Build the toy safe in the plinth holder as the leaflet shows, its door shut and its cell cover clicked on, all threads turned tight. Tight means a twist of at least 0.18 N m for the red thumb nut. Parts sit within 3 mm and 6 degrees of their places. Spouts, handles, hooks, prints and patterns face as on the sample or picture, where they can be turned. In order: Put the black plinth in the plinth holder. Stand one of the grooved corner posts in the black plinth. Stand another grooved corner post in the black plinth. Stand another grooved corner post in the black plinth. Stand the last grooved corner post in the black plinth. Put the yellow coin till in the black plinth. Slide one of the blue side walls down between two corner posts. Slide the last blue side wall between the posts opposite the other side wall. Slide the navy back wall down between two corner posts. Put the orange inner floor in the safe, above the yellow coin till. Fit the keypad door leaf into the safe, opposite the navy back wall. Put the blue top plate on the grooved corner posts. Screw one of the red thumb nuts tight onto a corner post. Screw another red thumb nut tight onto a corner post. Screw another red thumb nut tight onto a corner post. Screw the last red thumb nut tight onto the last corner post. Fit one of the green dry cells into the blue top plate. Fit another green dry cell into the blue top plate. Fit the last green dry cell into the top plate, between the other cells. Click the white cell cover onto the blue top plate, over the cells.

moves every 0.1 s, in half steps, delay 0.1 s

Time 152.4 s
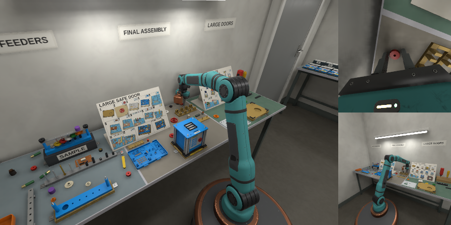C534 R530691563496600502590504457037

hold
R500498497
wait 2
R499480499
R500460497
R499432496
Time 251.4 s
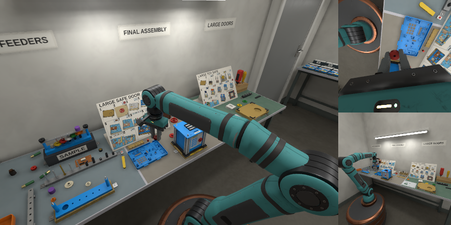C534 R488642404500600499413500549024

R592502539501450499500
R592502539501450499500
R592504539501452499500
R592506539501452499500
R592508539501452499500
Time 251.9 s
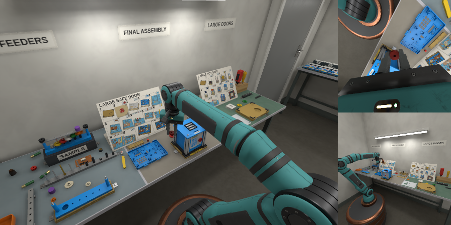C534 R509642413499600499401499511024

R592510539501452499500
R586514536501456499500
R568524529501466499500
R545530520501478499500
R524526510501488499500
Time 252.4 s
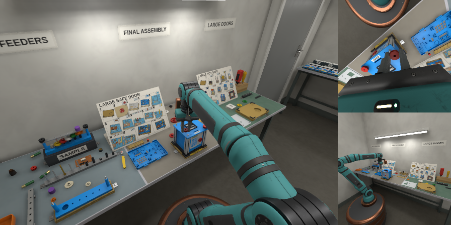C534 R525645421499600500402499480024

hold
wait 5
R500500500
hold
hold
hold
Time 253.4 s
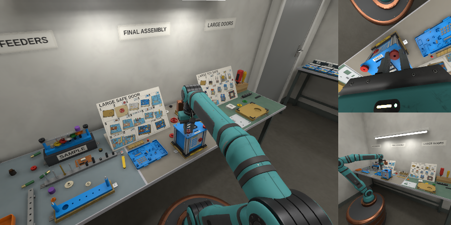C534 R527648422500600500403500477024

R501504499
R501510499
R501514499
R501512499
R501510499
R501510499
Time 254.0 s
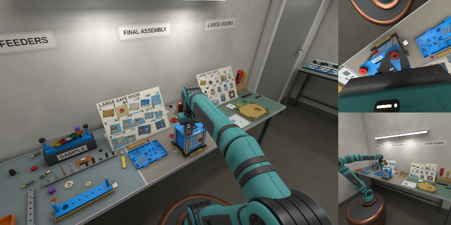C534 R527650421500600500403500477024

R503510500
R501510501
hold
R500502500
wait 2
R500502500500546500500
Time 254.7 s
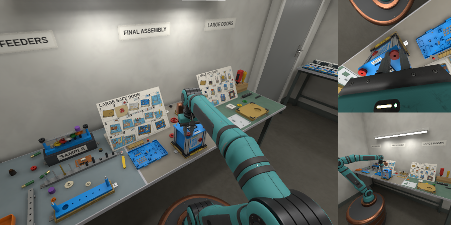C534 R527652421500600500403500477024

R500502500500592500500
R500502500500626500500
R500502500500638500500
R500502500500640500500
R500502500500642500500
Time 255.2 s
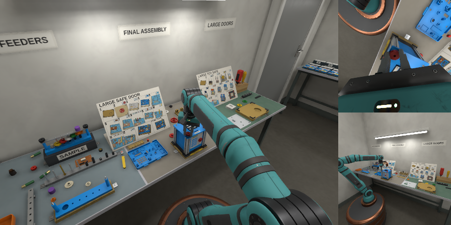C534 R527652421500600500412500547024

R500502500500642500500
R500502500500642500500
R500502500500642500500
R500502500500642500500
R500502500500642500500
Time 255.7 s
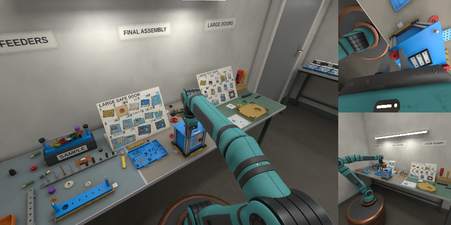C534 R527652422500600500496500600024

R501502499500642500500
R501502499501642501500
R501502499501634501500
R501502499500596500500
R501502499500552500500
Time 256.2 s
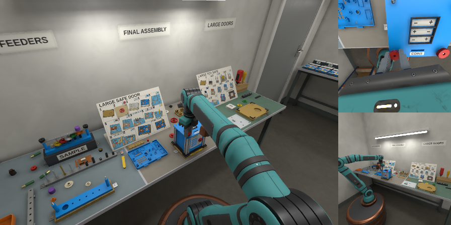C534 R527652422500600500577500563024

hold
hold
hold
hold
R501502499500500500510
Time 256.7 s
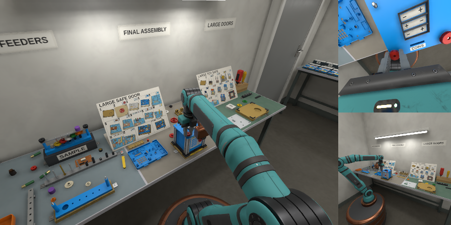C534 R527652422500600500590500544024

R501502499500500500507
hold
R500498500
R500498500500476500500
R500498500500432500500
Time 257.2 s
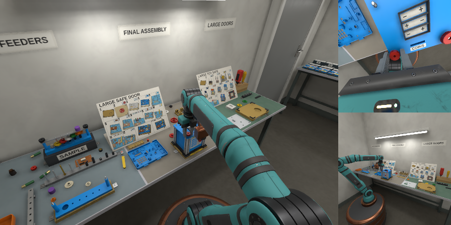C534 R527652422500600500589500545031

R501498499500390500500
R501498499500368500500
R501498499500362500500
R500498500500360500500
R501498501500360500500
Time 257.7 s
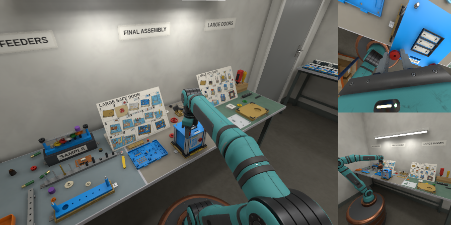C534 R527652421500600500528500596031

R501498501500360500500
R501498499500360500500
R501498499500360500500
R501498499501360501500
R501498499501360501500
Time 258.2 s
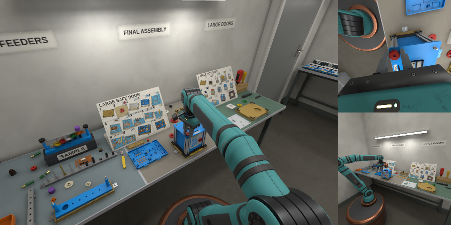C534 R527652422500600499424500565031

R501498499501360501500
R501498499500360500500
R500498500500360500500
R500498500500360500500
R501498501501360501500
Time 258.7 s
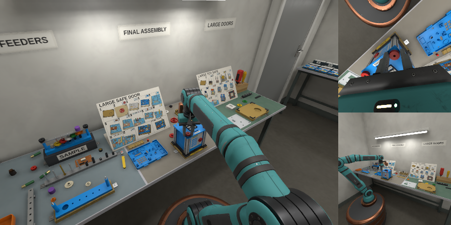C534 R527652421500600500403500477031

R503498500501360501500
R503498500500360500500
R501498499500360500500
R501498499500360500500
R501498499500360500500
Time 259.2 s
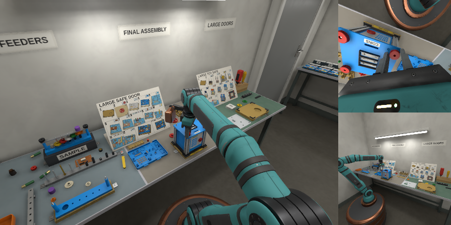C534 R527652422500600500480500402031

R501498499500358500500
R500498500499358499500
R500498500499360499500
R500498500499360499500
R503500500500386500500
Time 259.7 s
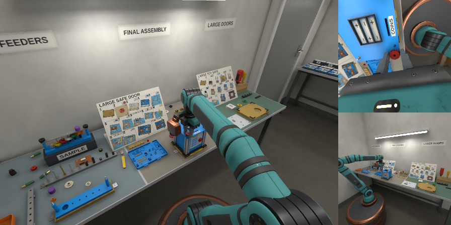C534 R527652421500600500568500426031

R503500500500428500500
hold
R500498500
R500498500500500500469
hold
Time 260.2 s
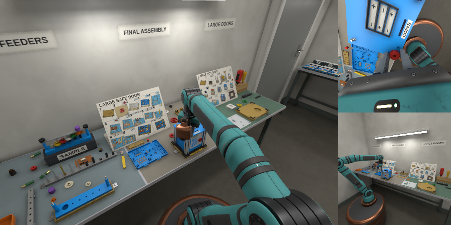C534 R527652422500600500592500460025

hold
hold
R501498499500524500500
R501498499499568501500
R501498499499610501500
R501498499500632500500
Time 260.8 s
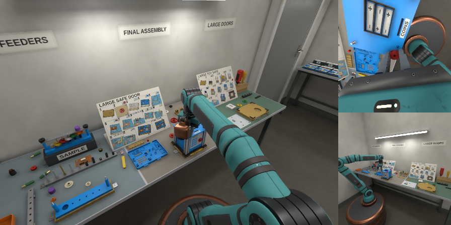C534 R527652422500600500585500447024

R501498499500638500500
R501498499500640500500
R501498499500640500500
R501498499500640500500
R501498499501640501500
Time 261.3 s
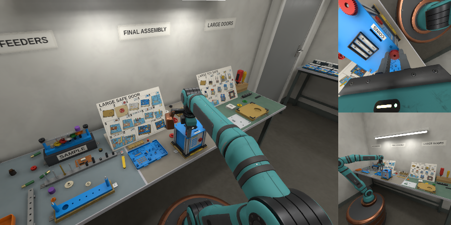C534 R527652422500600500491500400024

R501498499501640501500
R501498499500640500500
R500498500500640500500
R500498500500640500500
R500498500500640500500
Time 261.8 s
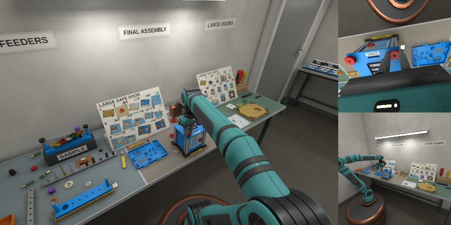C534 R527652422500600500415500448024

R500498500500640500500
R501498499500640500500
R501498499500640500500
R501498499500642500500
R501498499500642500500
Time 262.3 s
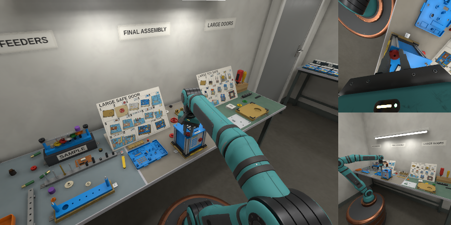C534 R527652422500600500417500556024

R501498499500640500500
R501498499500640500500
R501498499500640500500
R501498499500640500500
R500498500500640500500
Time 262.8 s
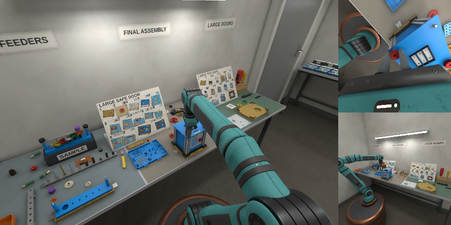C534 R527652421500600500497500600024

R500498500500640500500
R500498500500640500500
R501498499500616500500
R501498499500572500500
hold
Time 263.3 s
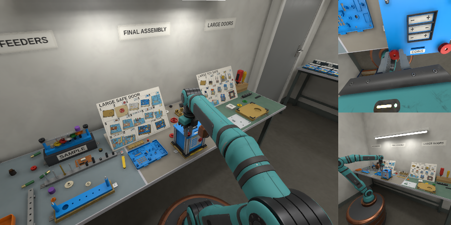C534 R527652422500600500583500556024

hold
hold
hold
R501498499500500500510
R501498499500500500507
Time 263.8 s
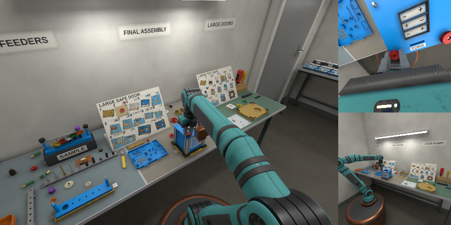C534 R527652421500600500590500544026

R500498500500494500500
R500500500500456500500
R501500501500414500500
R503500500500382500500
R501498499500370500500
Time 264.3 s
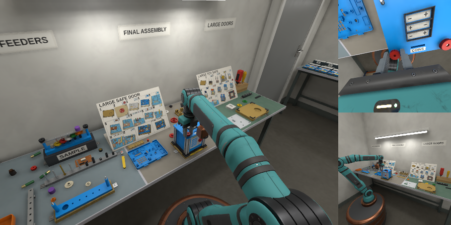C534 R527652422500600500572500569031

R501498499500368500500
R500498500500366500500
R500498500500366500500
R500498500501366499500
R501500499501366499500
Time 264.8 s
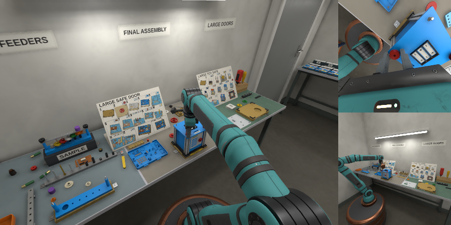C534 R527652422500600499482501598031

R501500499501366501500
R501500499500366500500
R501498499500368500500
R501498499500368500500
R503498500500368500500
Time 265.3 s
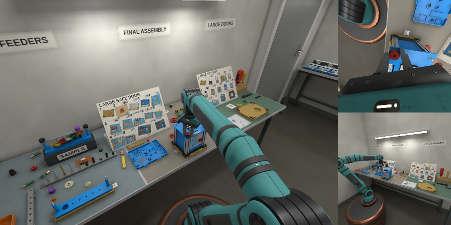C534 R527652421500600500412500548031

R501498501500366500500
R501498501500366500500
R500498500499366501500
R501498499499366501500
R501500499499366501500
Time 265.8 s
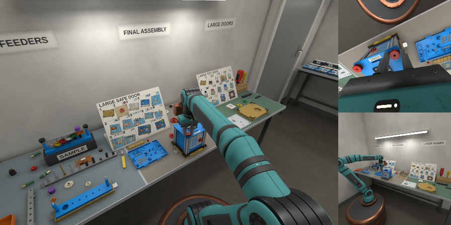C534 R527652422501600500417500444031

R501500499500366500500
R500500500500366500500
R500498500500374500500
R503498500499412501500
R503498500499454501500
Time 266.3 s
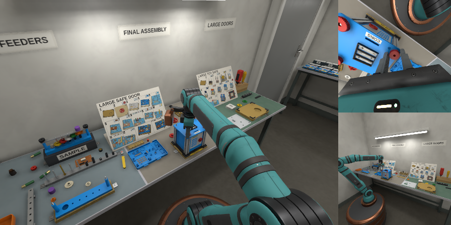C534 R527652421500600500498500400031

hold
R500498500500496500469
hold
hold
hold
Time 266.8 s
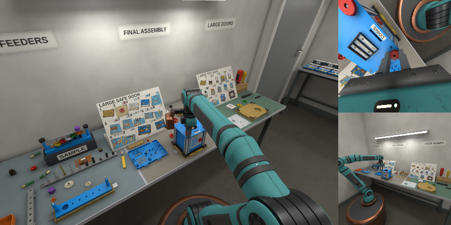C534 R527652422500600500511500401023

R500498500500508500500
R500498500500544500500
R500498500500586500500
R501498499500618500500
R501498499500630500500
R501498499500632500500
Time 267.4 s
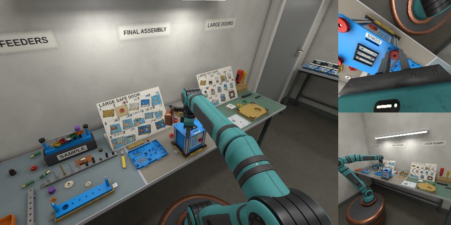C534 R527652422500600500462500407023

R500498500500632500500
R500498500500634500500
R500498500500634500500
R500498500500634500500
R501498499500634500500
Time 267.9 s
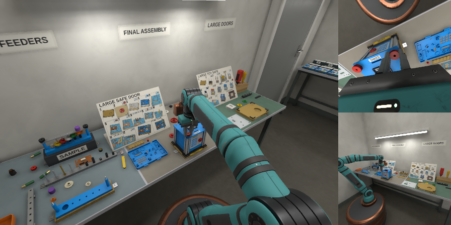C534 R527652421500600500402500481023

R501498499500634500500
R503498500500634500500
R503498500500634500500
R503498500500634500500
R500498500500634500500
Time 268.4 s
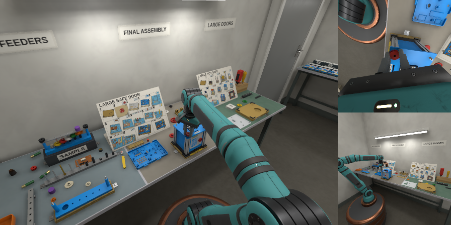C534 R527652421500600500424500565023

R500498500500634500500
R500498500500634500500
R500498500500632500500
R500498500500632500500
R500498500500634500500
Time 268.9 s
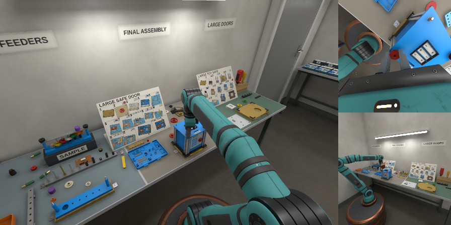C534 R527652422500600500522500598023

R500498500500634500500
R501498499500626500500
R501498499500590500500
R501498499500548500500
hold
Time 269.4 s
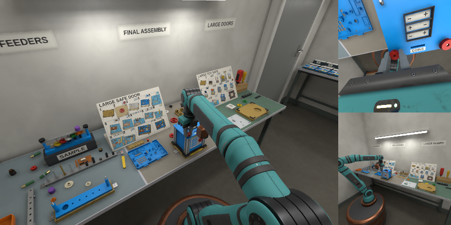C534 R527652422500600500586500551023

hold
hold
hold
R501498499500500500510
R501498499500500500508
hold
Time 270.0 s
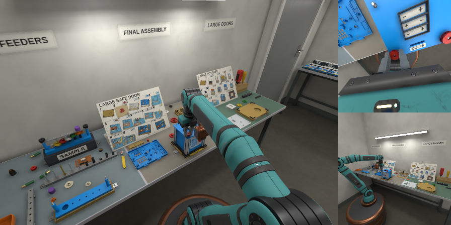C534 R527652422500600500590500544027

hold
R500500500500476500500
R500500500500434500500
R500500500500396500500
R501498499500376500500
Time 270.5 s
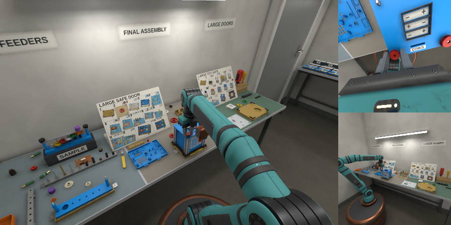C534 R527652421500600500578500562031

R501498499500368500500
R501498499500366500500
R500498500500366500500
R501498501500366500500
R501500501500366500500
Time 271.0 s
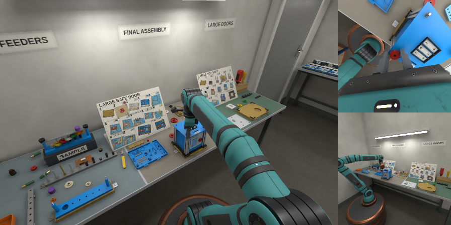C534 R527652421500600500492500600031

R501500499500366500500
R501500499501368501500
R501498499501368501500
R501498499501366501500
R500498500500366500500
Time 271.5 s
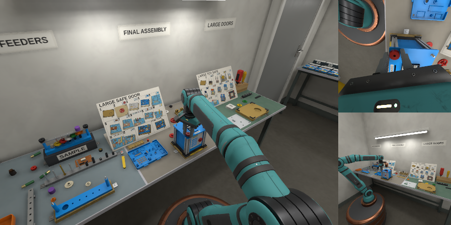C534 R527652421500600500413500549031

R500498500500366500500
R501498501500366500500
R503498500500366500500
R501498499500366500500
R501500499500368500500
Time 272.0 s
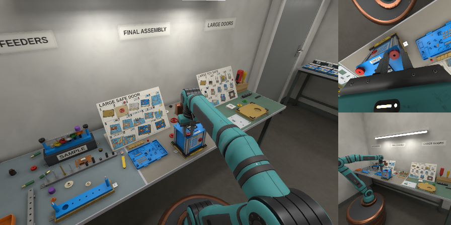C534 R527652422500600500408500462031

R501500499500368500500
R501500499499366501500
R501498499499366501500
R501498501499390501500
R501498501500432500500
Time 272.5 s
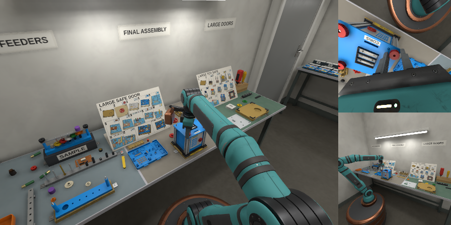C534 R527652421500600500481500402031

hold
hold
R501498499500500500469
hold
hold
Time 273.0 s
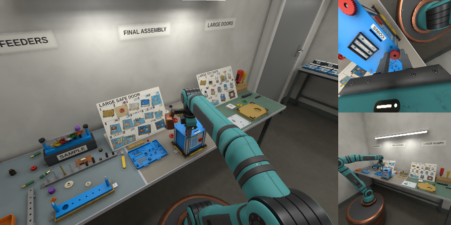C534 R527652422500600500511500401024

hold
R501498499500524500500
R501498499500566500500
R501498499500604500500
R501498499500624500500
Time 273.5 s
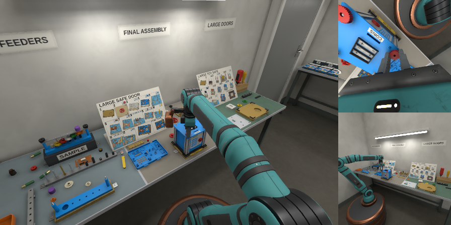C534 R527652422500600500480500402024

R501498499500630500500
R501498499501632501500
R501498499501634501500
R501498499500634500500
R501498499500634500500
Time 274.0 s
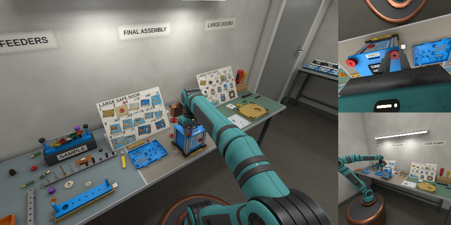C534 R527652422500600500408500462024

R501498499500634500500
R501498499500634500500
R500498500500634500500
R500498500500634500500
R500498500500634500500
